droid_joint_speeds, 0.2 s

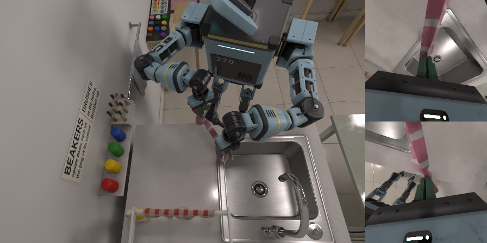R joints 101 26 -75 113 84 -100 34, 413 -68 1099, 16 5 -99, 77 -63 10, 3. L joints 101 21 -73 80 79 -103 -71, 547 107 1104, 11 1 -99, -78 62 -8, 2. Torso joints 493. Base. Camera 855 129 1975, -37 -27 -89, -39 91 -11

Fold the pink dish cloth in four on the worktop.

[0.00, 0.00, 0.00, 0.04, 0.00, 0.00, 0.03, 0.97, 0.00, 0.01, 0.00, 0.03, 0.00, -0.01, 0.02, 0.97, 0.000, 0.071, 0.030, -0.46]
